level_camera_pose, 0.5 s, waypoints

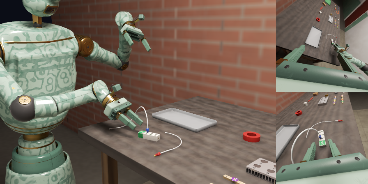R -12 387 1049, 74 52 -43, -51 0 -86, 42. L 8 126 1429, 39 61 -69, -70 -29 -65, 110. Camera 436, 0 24 97, 100 1 0
R497597512574552457449500414042 L502531607539561431430471435110

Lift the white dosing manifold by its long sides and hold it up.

R501604510
